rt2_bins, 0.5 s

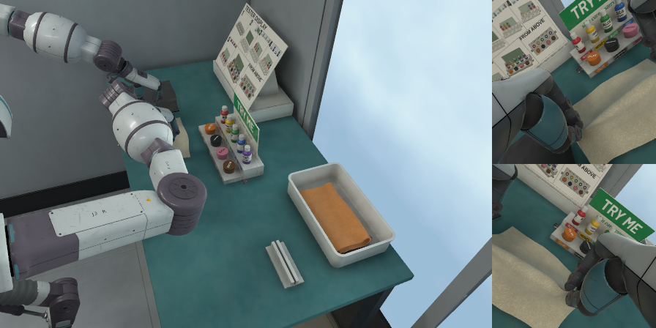R 564 355 91, 0 1 -100, 100 8 0, 2, tips 21 43 153, 31 62 155, 6 68 151. L 563 556 90, 0 1 -100, -100 9 0, 0, tips 22 -46 152, 29 -57 153, 7 -57 153. Base. Camera 457 -675 968, 28 65 -70, 93 -36 4

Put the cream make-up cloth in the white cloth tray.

0 130 127 154 128 128 128 255 128 128 128 128 128 128 128 128 128 130 127 154 128 128 128 255 128 128 128 128 128 128 128 128 128 128 128 128
